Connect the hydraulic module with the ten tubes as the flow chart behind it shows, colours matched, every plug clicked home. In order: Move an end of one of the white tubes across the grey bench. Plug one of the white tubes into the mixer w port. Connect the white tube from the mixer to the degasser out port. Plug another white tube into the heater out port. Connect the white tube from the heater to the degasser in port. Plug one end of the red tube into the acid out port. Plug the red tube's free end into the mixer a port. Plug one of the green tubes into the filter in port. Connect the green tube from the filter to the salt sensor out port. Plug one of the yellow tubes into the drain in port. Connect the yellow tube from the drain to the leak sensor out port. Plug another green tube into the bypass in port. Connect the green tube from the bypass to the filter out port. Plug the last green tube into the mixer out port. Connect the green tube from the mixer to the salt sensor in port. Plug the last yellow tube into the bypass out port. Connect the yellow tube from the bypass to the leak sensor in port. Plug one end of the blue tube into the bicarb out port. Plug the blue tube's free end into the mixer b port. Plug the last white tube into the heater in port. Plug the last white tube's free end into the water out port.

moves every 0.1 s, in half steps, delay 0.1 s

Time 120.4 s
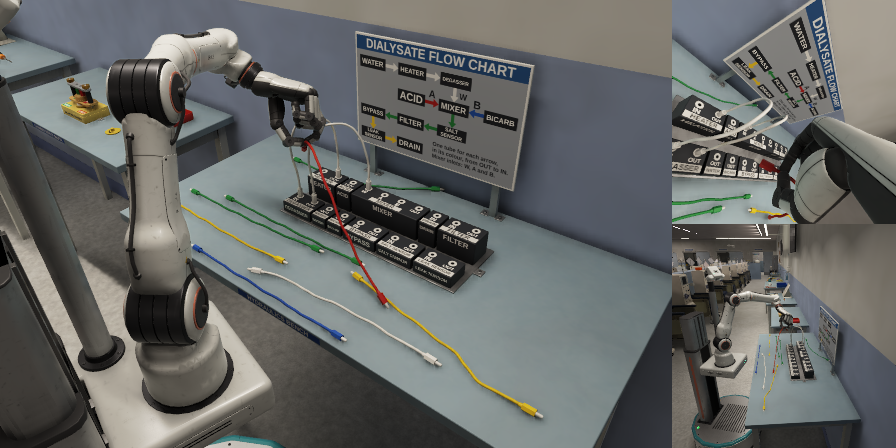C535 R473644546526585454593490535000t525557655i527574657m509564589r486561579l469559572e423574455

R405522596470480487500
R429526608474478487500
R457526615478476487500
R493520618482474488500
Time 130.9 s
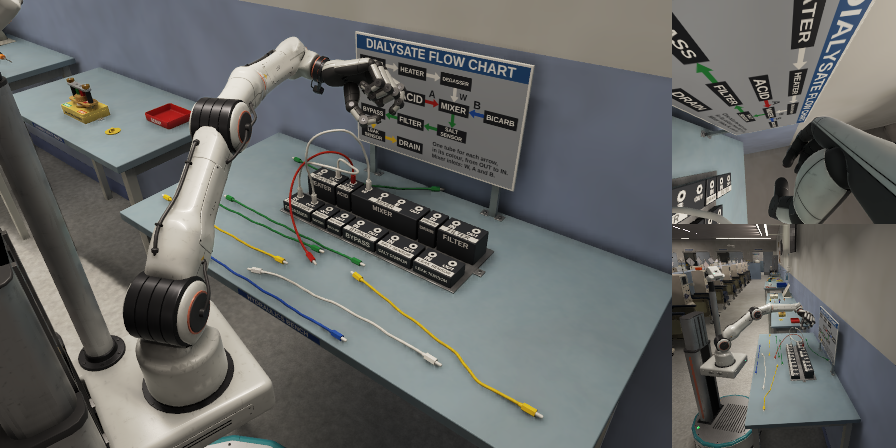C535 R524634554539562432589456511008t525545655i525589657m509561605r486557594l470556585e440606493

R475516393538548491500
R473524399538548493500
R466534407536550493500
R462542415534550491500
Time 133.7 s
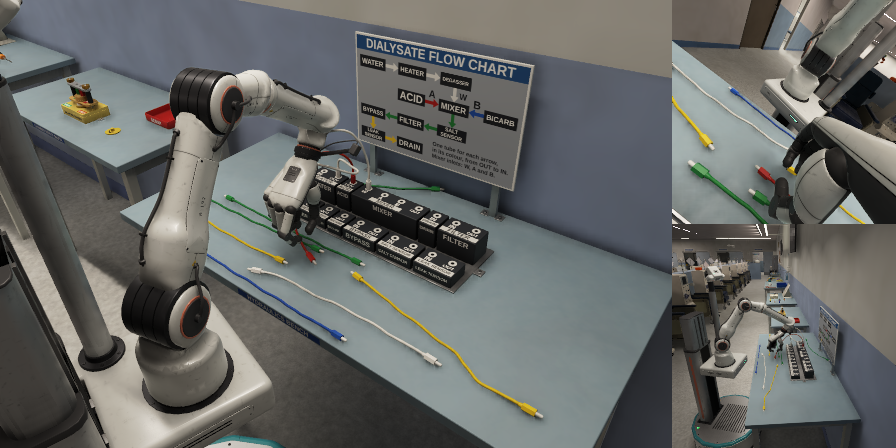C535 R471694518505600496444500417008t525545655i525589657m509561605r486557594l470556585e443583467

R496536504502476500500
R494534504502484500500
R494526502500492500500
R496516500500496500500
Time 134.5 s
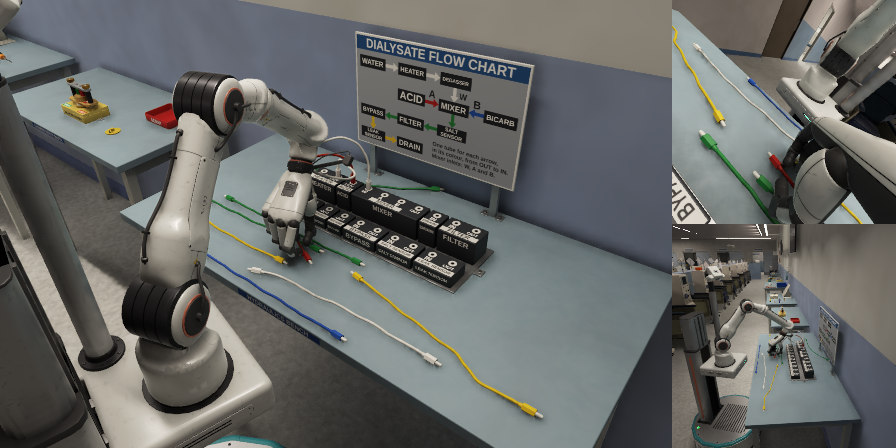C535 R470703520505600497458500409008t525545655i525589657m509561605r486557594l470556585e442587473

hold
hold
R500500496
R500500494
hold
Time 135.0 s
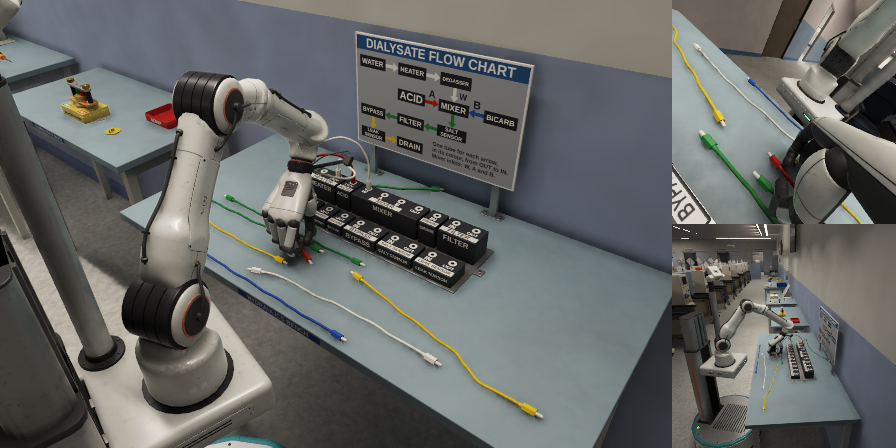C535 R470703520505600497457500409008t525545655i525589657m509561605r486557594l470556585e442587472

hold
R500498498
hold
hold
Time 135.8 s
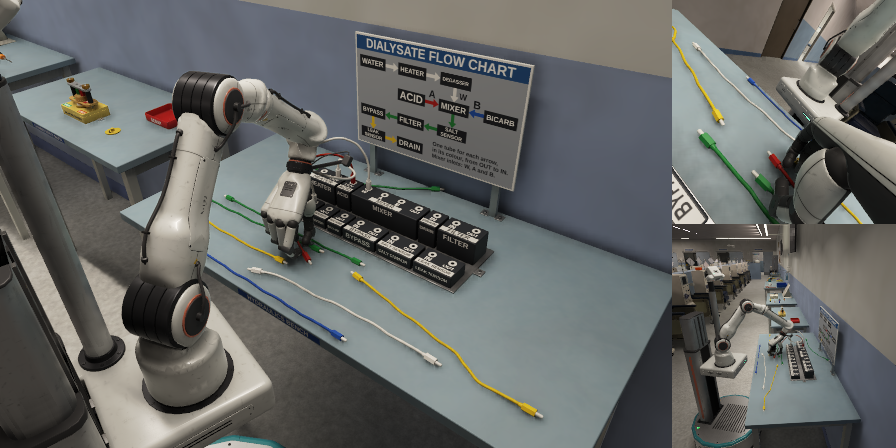C535 R469704520505600497458500409006t525547655i525587657m509561605r486557594l470556585e442587473

R500498498i501495500
Rt500503500i500495500
Rt500503500i500495500
Rt500504500i500494500
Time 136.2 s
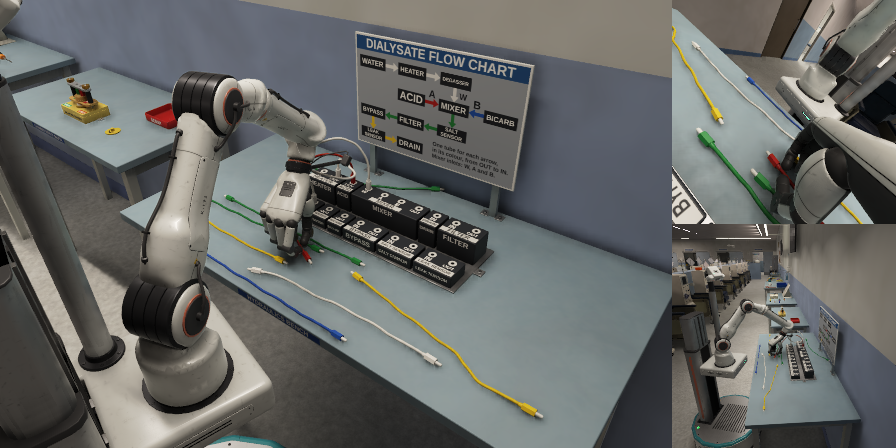C535 R469704521505600497457500409000t524551655i526581657m509561605r486557594l470556585e442587473

Rt500504499i501494499
Rt500505499i501494499
R500490498t500505499i501494498
R500482498i501494498
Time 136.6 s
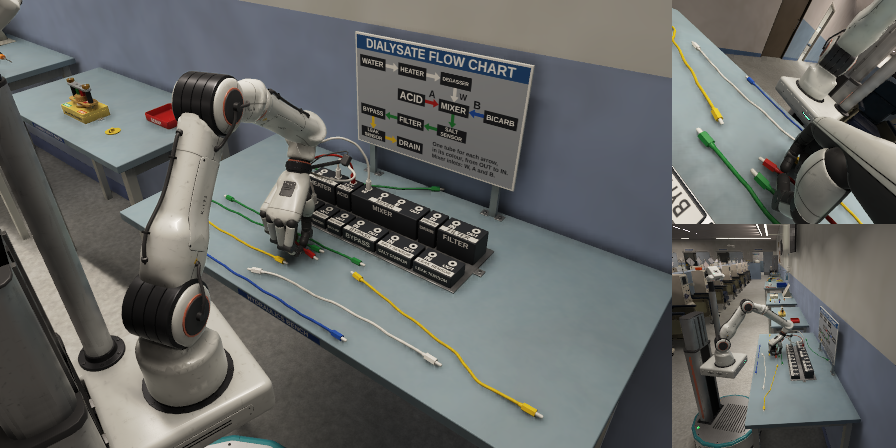C535 R469704521505600497457500410000t524553655i526577658m509561605r486557594l470556585e442587473

R500470498t501504498i501494497m500501499
R500460498t502511494i502488493m500500496r500500496l501500497
R500456498t503518490i504482488m500500495
R498460498t503519490i504481488m500500495r500500496l501501496
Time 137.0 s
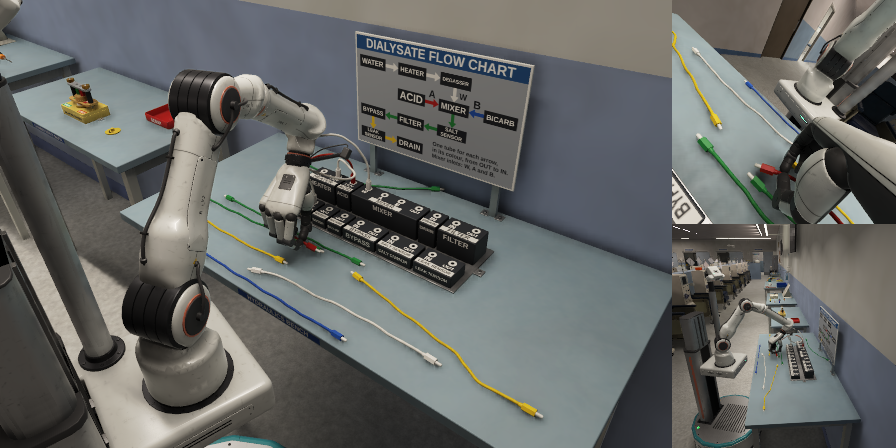C535 R469698521505600498458500409000t524555655i526575658m509562604r486557593l470556584e441585471

R500476498m500500495r500500496l501501496
R500490498m500500496r500500496
Rm500500496r500501496l500501497
Rt502519489m500500496r500501496l500501497
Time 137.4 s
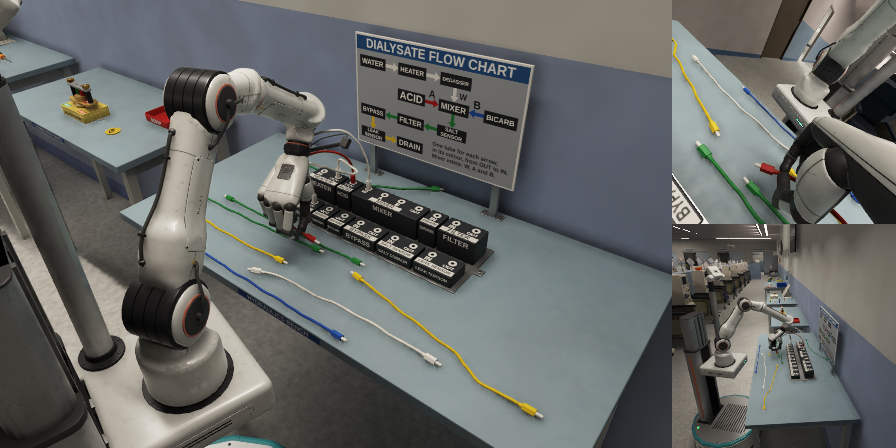C535 R469692521505600498457500410000t525555655i527574657m509562597r486557587l470557579e440583469

Rm500500496r500501496l500501497
R500496498502502500500m500500496r499501496l500501497
R508484498508506502500m500501496r499501497l500501497
R518470498516512508500r499501497
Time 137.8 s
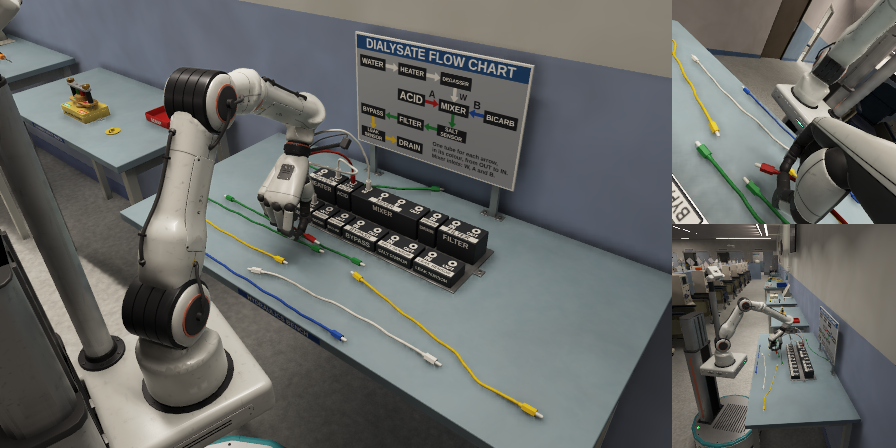C535 R469692521505600498457500410000t525555655i527574657m509562592r486558582l470558575e440583469

R534458501524520515500m500502498r500502498l500501498
R548452505532528519500
R562450512535532521500r500502499
R572450520539536523500
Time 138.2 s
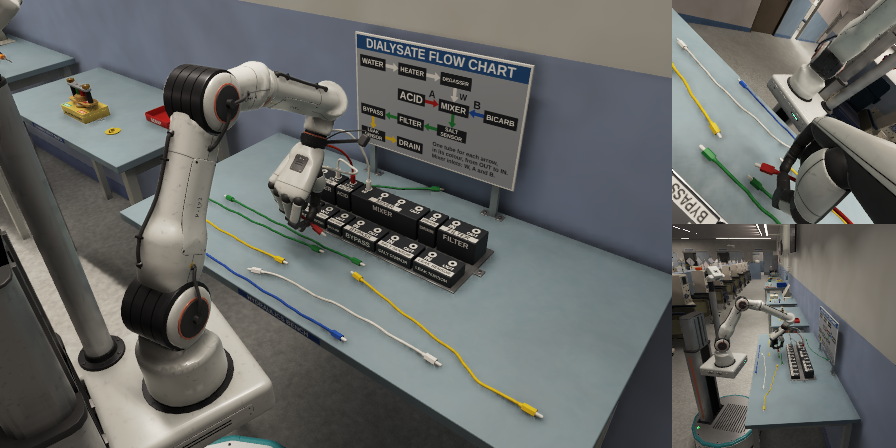C535 R475684523497599514444510418000t525555655i527574657m509564589r486560580l469559572e444580461

R575452526539538525500
R577456530541538525500
R577460534541536525500
R577464536541538525500
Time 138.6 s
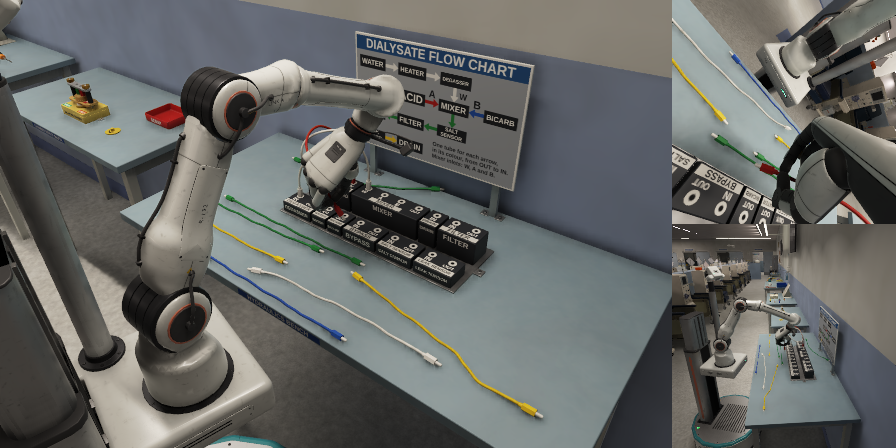C535 R491674530487589544421518441000t525555655i527574657m509564589r486561579l469560572e453580454

R577470542541538525500
R577474546541538525500
R579478550543540525500
R575486552543540523500
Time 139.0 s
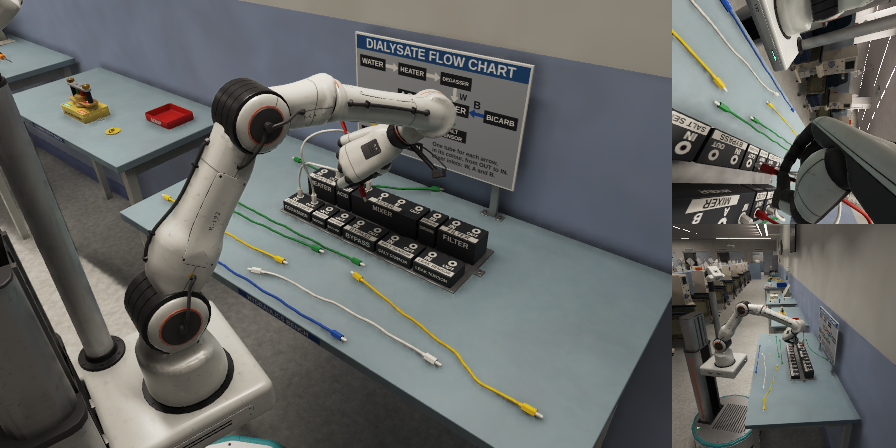C535 R508666541487570571405513471000t525555655i527574657m509564589r486561579l469560572e464585452

R560500560537536521500
R544514565532530517500
R521530551520518511500
R503538528510508502500
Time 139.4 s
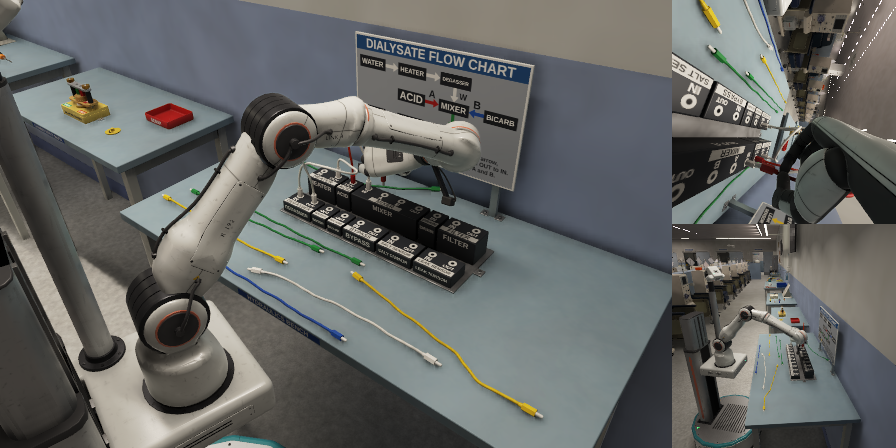C535 R522664555498547588400501497000t525555655i527574657m509564589r486561579l469560572e474592453

R496530514
R496520508
R496508502500502500500
hold
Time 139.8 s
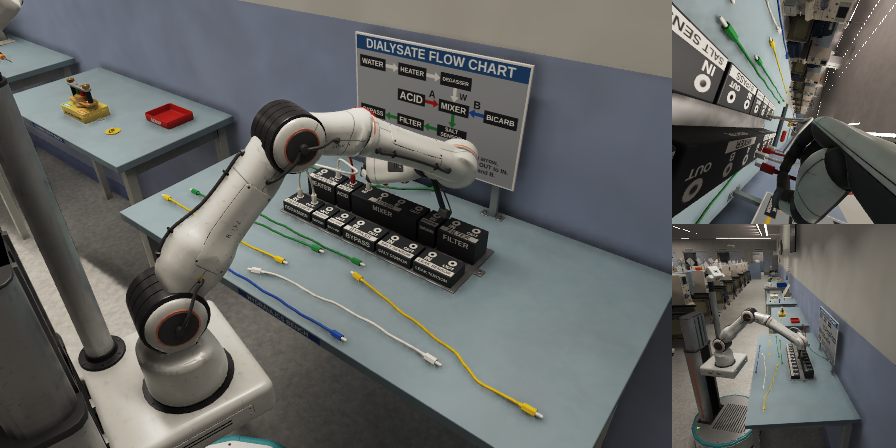C535 R524670560500544590400499501000t525555655i527574657m509564589r486561579l469560572e476595455

hold
hold
hold
hold
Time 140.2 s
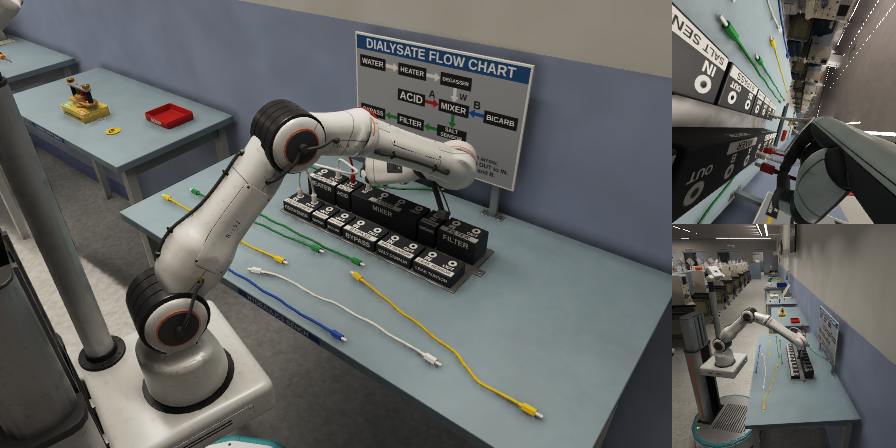C535 R523671560501544590400499501000t525555655i527574657m509564589r486561579l469560572e476595455

R498498500
hold
hold
R498498498
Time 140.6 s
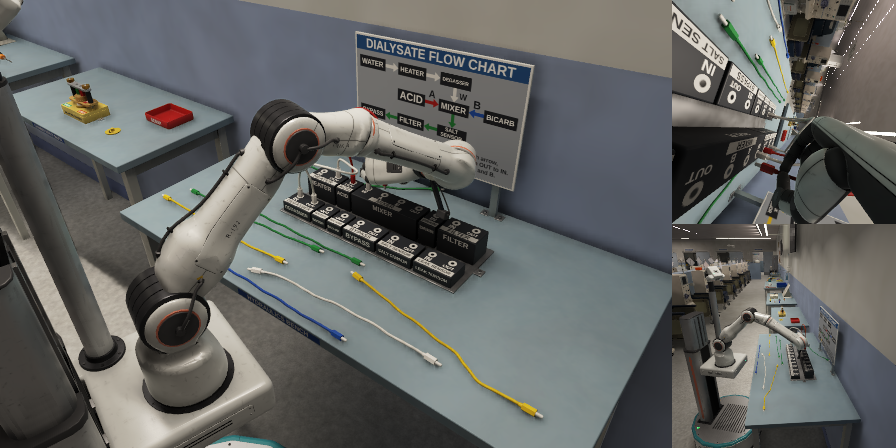C535 R523671560501544590400499501000t525555655i527574657m509564589r486561579l469560572e476595456

hold
hold
R498504496504500500500
R498512494506500500500
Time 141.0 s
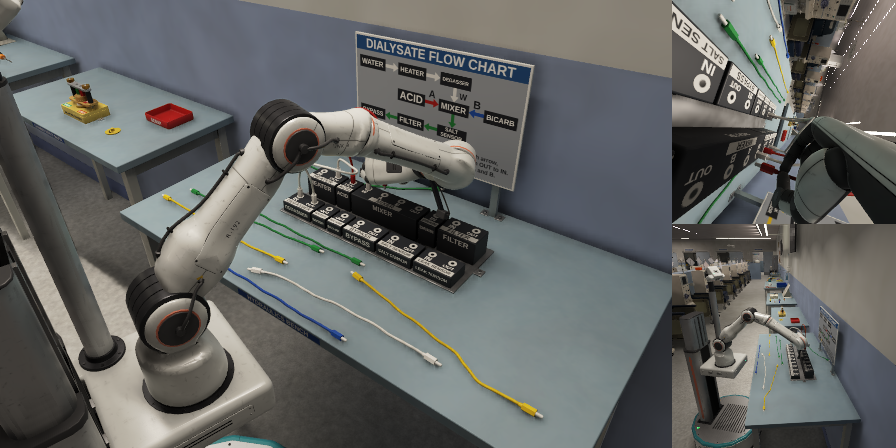C535 R523671560501543590400499501000t525555655i527574657m509564589r486561579l469560572e476595456

R500518494
R498518498502500500500
R498516500
R498514498
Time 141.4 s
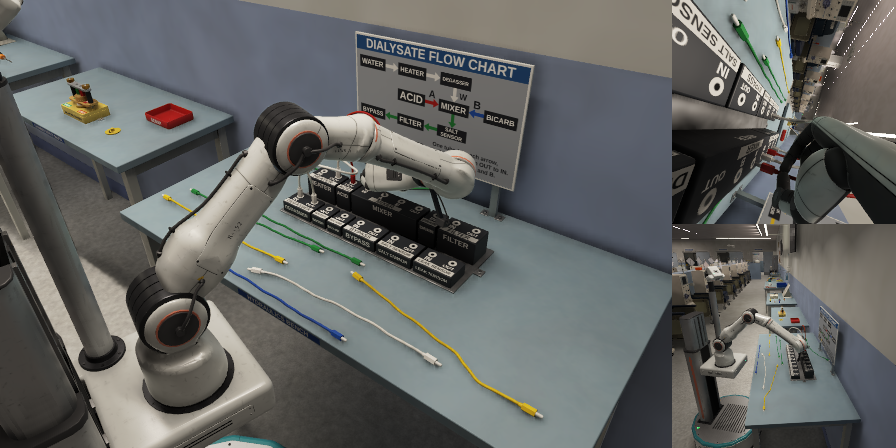C535 R523675560501541591400499501000t525555655i527574657m509564589r486561579l469560572e477596456

hold
hold
hold
R498506500
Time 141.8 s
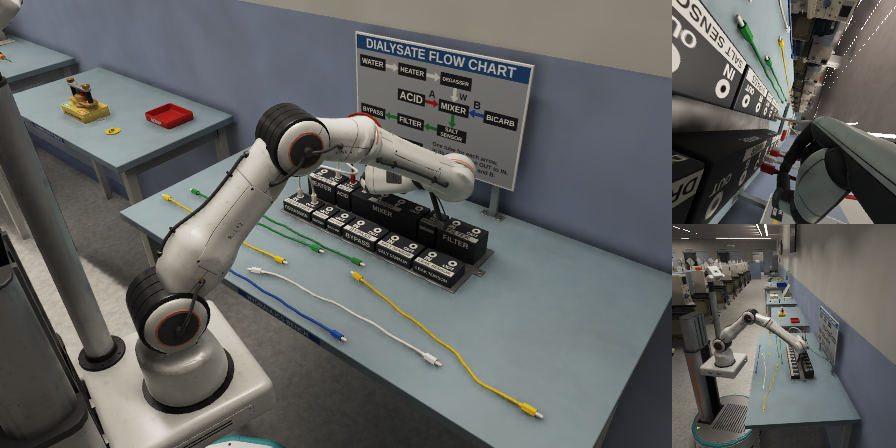C535 R523676559501541591400499501000t525555655i527574657m509564589r486561579l469560572e478597456

R498512498
R498516498
R500520498
R500520500
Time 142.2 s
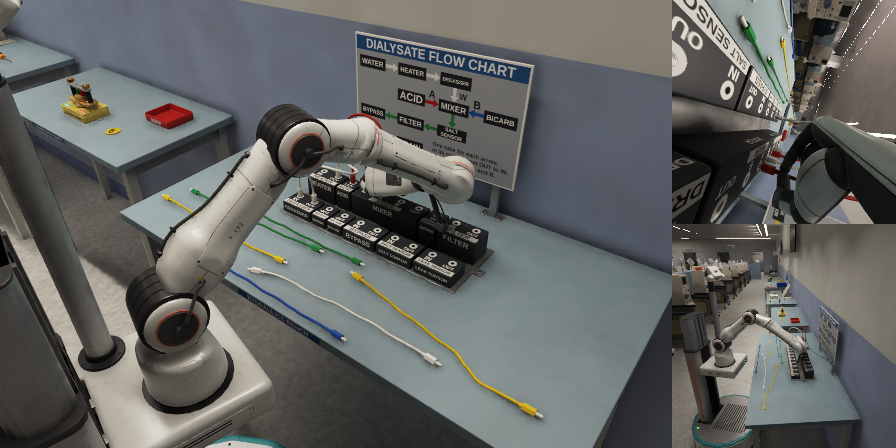C535 R523678559501541591400499502000t525555655i526574657m509564589r486561579l469560572e478597456

R498524498
R496528498t502515492i503485491l501500501
R498532498t502513494i503487493m500499502r500500501l501499501
R498530498t501512494i502488493m500499503r500499502l501499502
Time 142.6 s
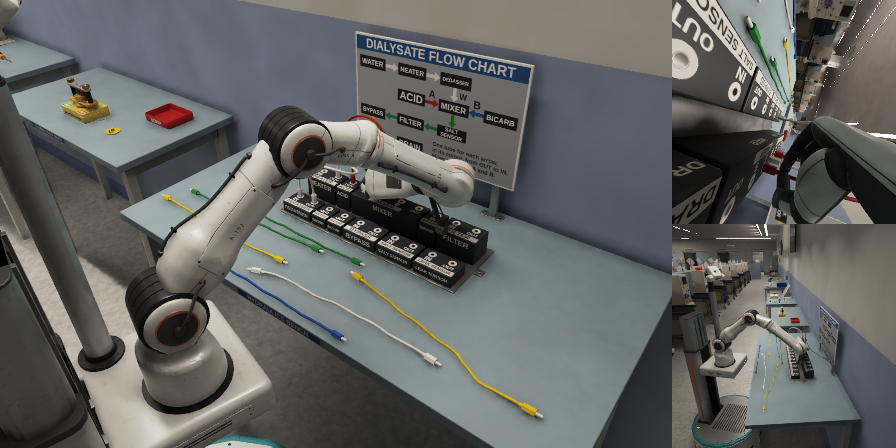C535 R523679560501540591400499502000t525555655i527575657m509564589r486561579l469560572e479598457

R498536496m500499503r500499502l501499502
R500534496t503512494i499487492m500500502r500499502
Rt506513494
Rt506510495i502488494m500500501l501500501
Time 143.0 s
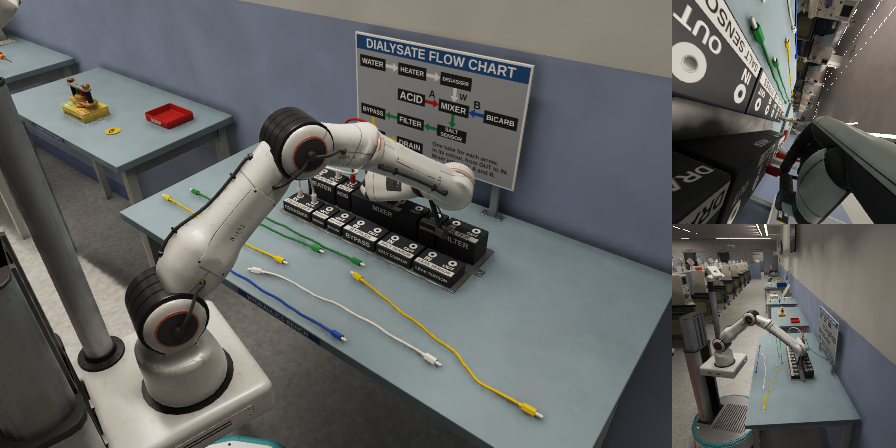C535 R523681559501540592400499502000t520556654i526576657m509563592r486560582l469558574e479599457

Rt506507497i502491496m500500502r500500501l501499502
R498524498t505504499i501494498m500499503r500500503l501499503
R498508498m500499505r500499504l500499503
R498492500r500499504l500499503
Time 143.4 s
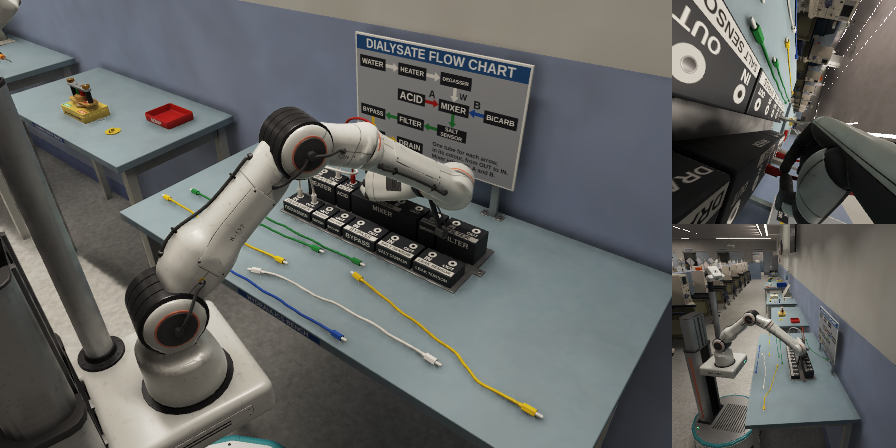C535 R523681559501541591400499502000t520555654i526575657m509562595r486559585l470557577e479599457

R500488500m500500504
Rl501500502
Rl501500501
Rr500500501
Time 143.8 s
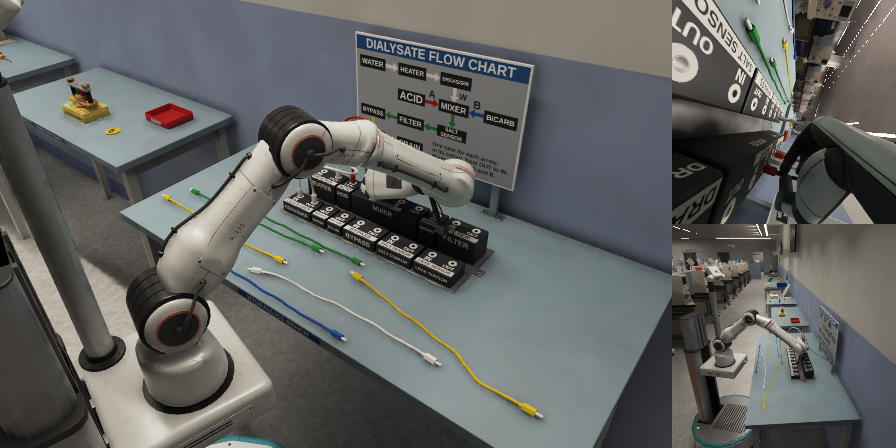C535 R523679559501541591400499501000t520555655i526575658m510562599r486558588l470557580e479598456

hold
Rt505502499i500499498m499500502r500499502l500500501
R498496500t504496500i499506499m499500503r499500503l500500502
Rt504491500i498512499m500499505l500499504
Rt502491500i499513500m500500503r500500503
Rt501493500i499508500m500500503
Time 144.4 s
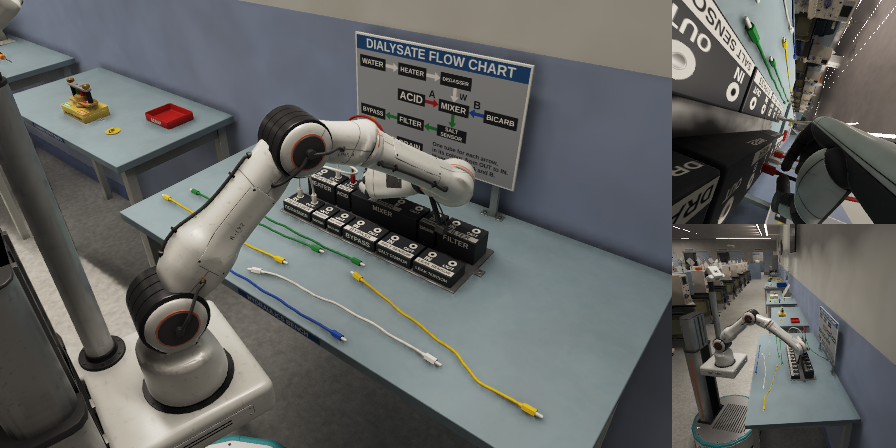C535 R523679559501541591400499501002t524549655i525583656m509561603r486558591l469556583e478598456

Rt500498500r500499502l501500501
hold
hold
hold
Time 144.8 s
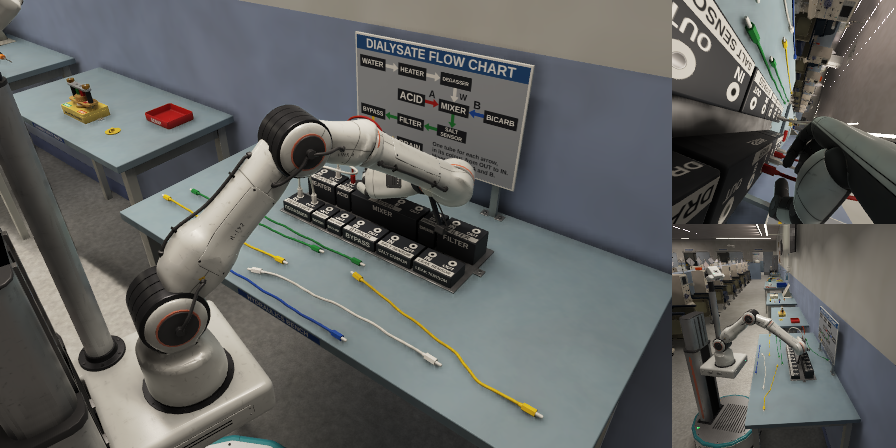C535 R523679559501541591400499501009t524545655i525589656m509561605r486557594l470555584e478598457

hold
R500494486
R499490470
R499482452
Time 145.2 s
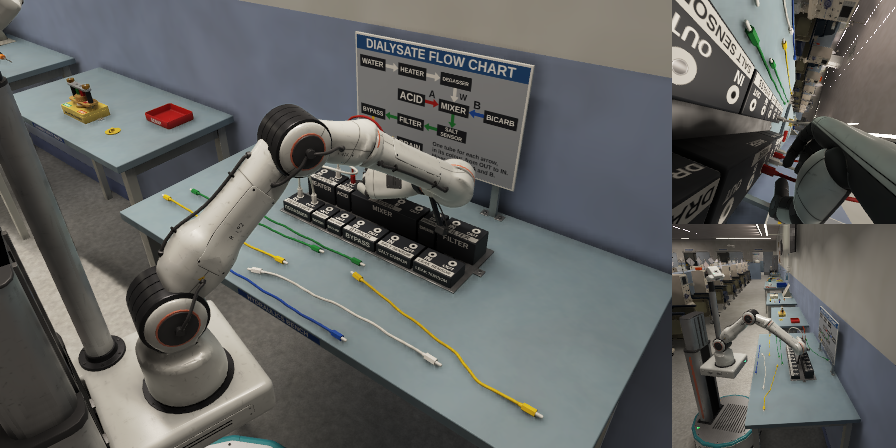C535 R523679558501541591400499502009t524545655i525589656m509561605r486557594l470555584e478598456

R499474444502498500500
R499458466504488488500
R498442490509476476500
R494424484513466466500
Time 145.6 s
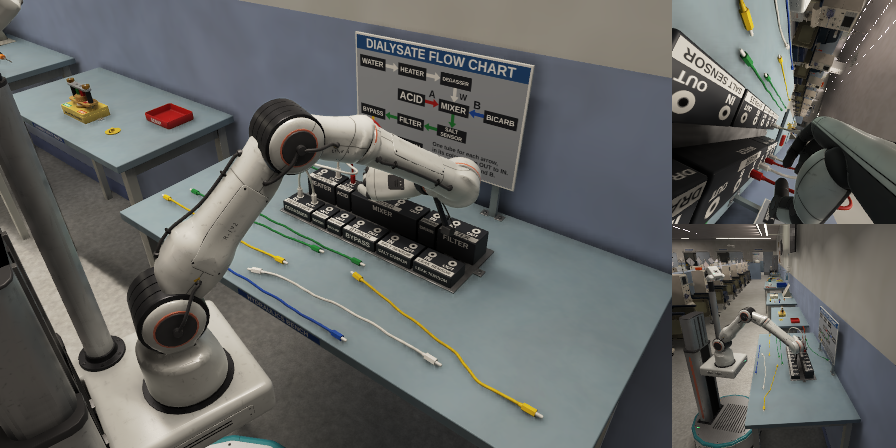C535 R523671549498538592400505496009t524545655i525589656m509561605r486557594l470555584e476593451

R491408466515460460500
R485396470515458458500
R480396489515458456500
R476398511515458456500
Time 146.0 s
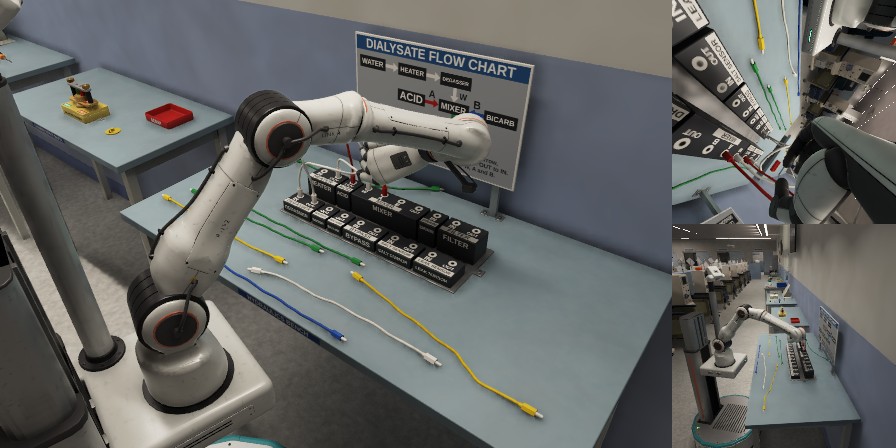C535 R519652544482531593411536471009t524545655i525589656m509561605r486557594l470555585e472588449

R473402527515458456500
R469408539515458456500
R465416547515458456500
R465430555515460456500
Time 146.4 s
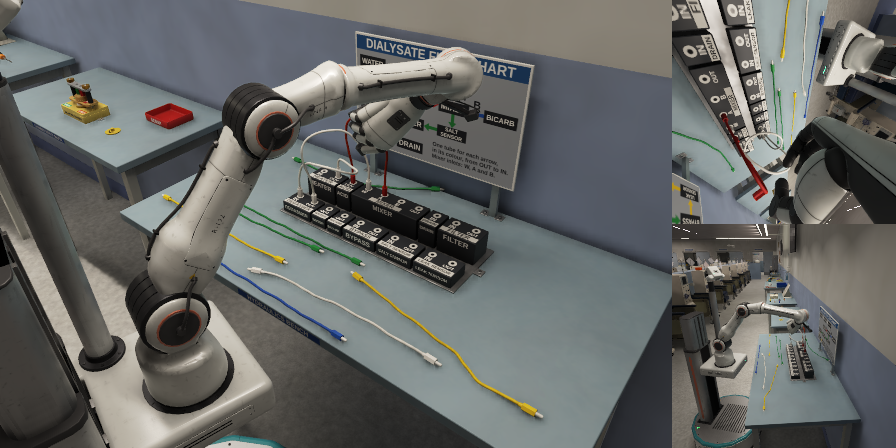C535 R513631550463530588440565453009t524545655i525589656m509561605r486557594l470555585e467586451

R464442559517460456500
R464454563517460458500
R466464565517462458500
R466478569517460458500
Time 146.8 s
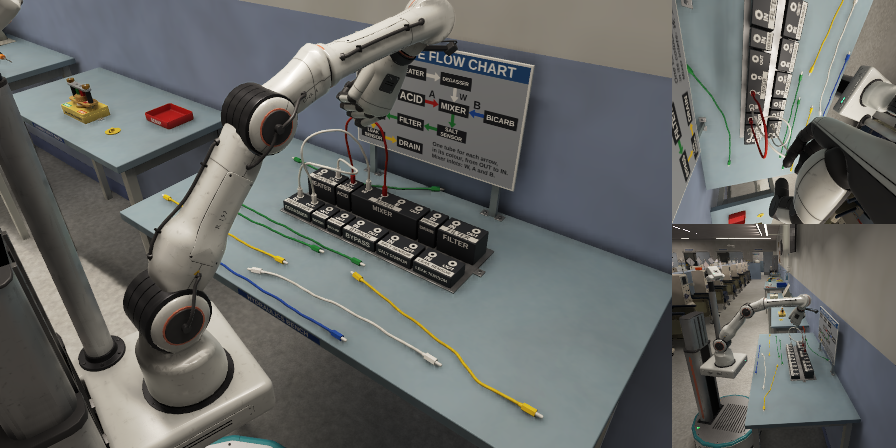C535 R504620563448535578481584449009t524545655i525589656m509561605r486557594l470555585e465589460

R464488571517460458500
R464498575517460458500
R464506577517462458500
R466518581519462458500
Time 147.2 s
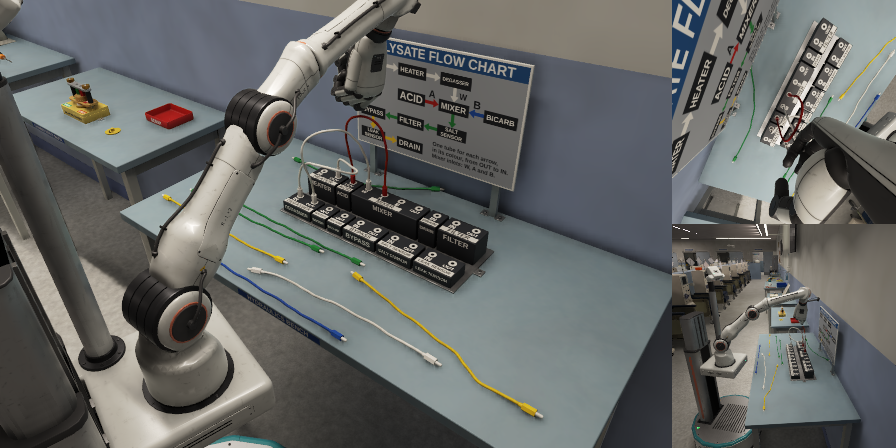C535 R496619578438546564523588460009t524545655i525589656m509561605r486557594l470555585e463596471

R464526583519460458500
R464534583517460460500
R464540585517460460500
R464550585517460460500
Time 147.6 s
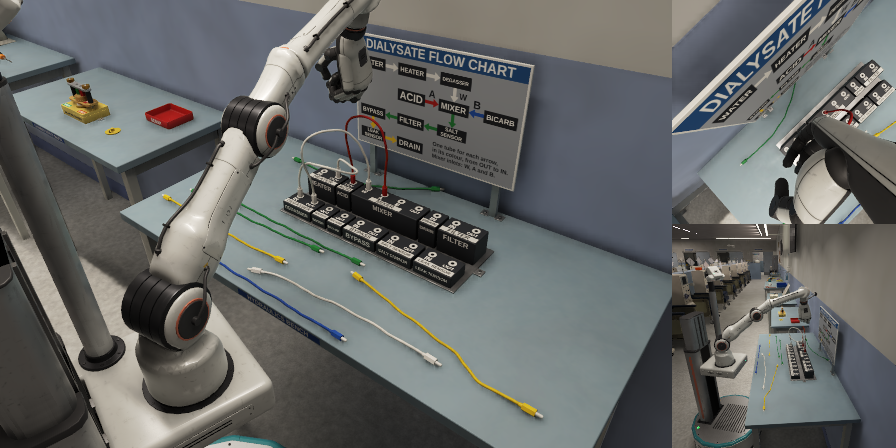C535 R488627595435559549559579483009t524545655i525589656m509561605r486557594l470555585e458602482

R462560583517460458500
R462570579517460460500
R458578577515460460500
R458590571515460460500
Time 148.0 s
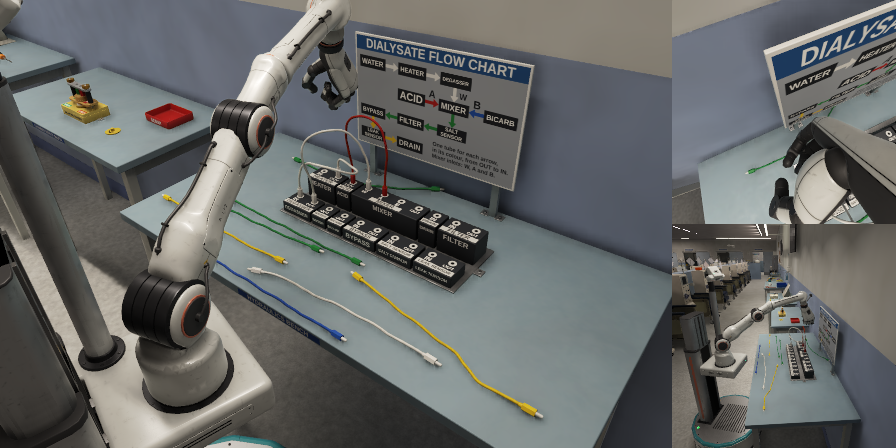C535 R480642613441573534580558515009t524545655i525589656m509561605r486557594l470555585e451606489

R456598563515460462500
R459604553515460462500
R459610549515462462500
R461612543515464464500
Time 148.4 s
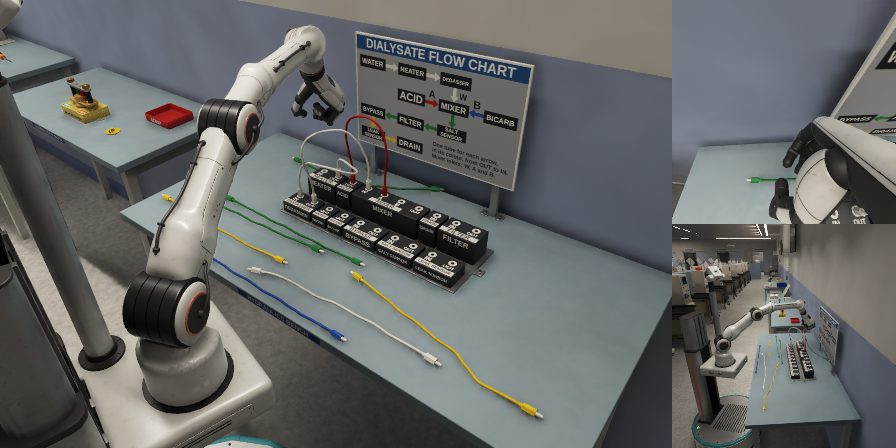C535 R471665626454586524583531546009t524545655i525589656m509561605r486557594l470555585e444606492

R463614539515464466500
R471604531513470472500
R479588521511480478500
R490564510508488486500
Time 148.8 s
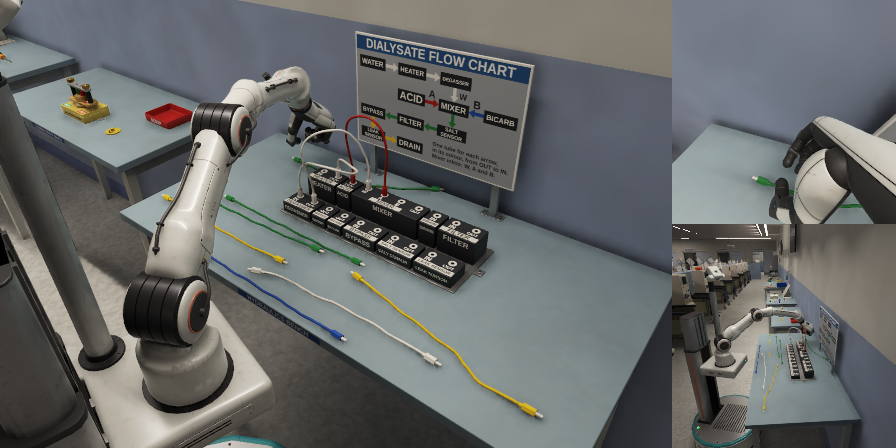C535 R465688634470593520572509569009t524545655i525589656m509561605r486557594l470555585e439609495

R494542502
R500522498502500500500
hold
hold
